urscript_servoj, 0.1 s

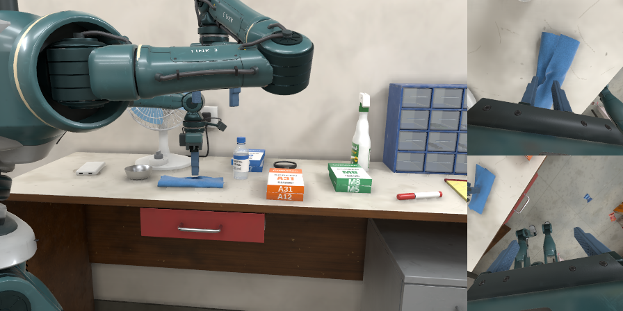R joints 92 43 -63 114 -76 115 -105, 380 -172 395, 0 0 -100, 0 -100 0, 110. L joints 77 19 -85 69 78 -85 6, 550 92 153, 0 -1 -100, -69 -72 1, 28. Torso joints 374. Base. Camera -247 -827 469, 71 67 -22, 69 -72 1
servoj([1.6069, 0.7491, -1.1057, 1.9907, -1.3315, 2.0030, -1.8410]) # right
rq_move(0) # right
servoj([1.3361, 0.3289, -1.4869, 1.2019, 1.3655, -1.4902, 0.1042]) # left
rq_move(190) # left
set_torso([0.374])
set_base([0.000, 0.000, 0.0000])

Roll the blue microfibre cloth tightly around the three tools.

servoj([1.3195, 0.3119, -1.4916, 1.1725, 1.3543, -1.4728, 0.0933]) # left
